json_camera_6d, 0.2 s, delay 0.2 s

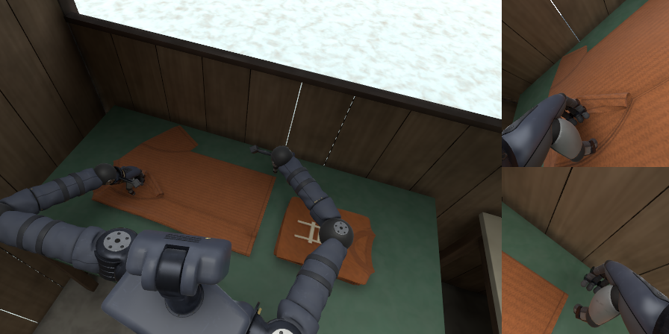R 107 -2 1222, -7 60 80, 30 -75 59, 33, tips 15 22 124, 21 71 125, 4 71 125, -13 72 122, -28 74 109. L -461 83 1204, -10 66 75, -29 70 -65, 39, tips 15 -20 124, 21 -74 125, 4 -74 125, -13 -75 121, -28 -77 109. Base. Camera 1078, 7 -60 -80
{"right": {"position": [0.107, -0.002, 1.222], "rotation": [-0.952, -0.279, 0.125, 0.297, -0.752, 0.588], "gripper": 0.033, "thumb": [0.015, 0.022, 0.124], "index": [0.021, 0.071, 0.125], "middle": [0.004, 0.071, 0.125], "ring": [-0.013, 0.072, 0.122], "little": [-0.028, 0.074, 0.109]}, "left": {"position": [-0.461, 0.083, 1.204], "rotation": [0.951, 0.281, -0.125, -0.292, 0.699, -0.653], "gripper": 0.039, "thumb": [0.015, -0.020, 0.124], "index": [0.021, -0.074, 0.125], "middle": [0.004, -0.074, 0.125], "ring": [-0.013, -0.075, 0.121], "little": [-0.028, -0.077, 0.109]}, "base": [0.000, 0.000, 0.000]}

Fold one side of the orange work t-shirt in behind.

{"right": {"position": [0.101, 0.004, 1.233], "rotation": [-0.952, -0.279, 0.124, 0.297, -0.752, 0.588], "gripper": 0.033, "thumb": [0.015, 0.022, 0.124], "index": [0.021, 0.070, 0.125], "middle": [0.004, 0.071, 0.125], "ring": [-0.013, 0.072, 0.122], "little": [-0.028, 0.074, 0.109]}, "left": {"position": [-0.458, 0.080, 1.217], "rotation": [0.950, 0.286, -0.127, -0.297, 0.695, -0.655], "gripper": 0.039, "thumb": [0.015, -0.020, 0.124], "index": [0.021, -0.074, 0.125], "middle": [0.004, -0.074, 0.125], "ring": [-0.013, -0.074, 0.121], "little": [-0.028, -0.077, 0.109]}, "base": [0.000, 0.000, 0.000]}
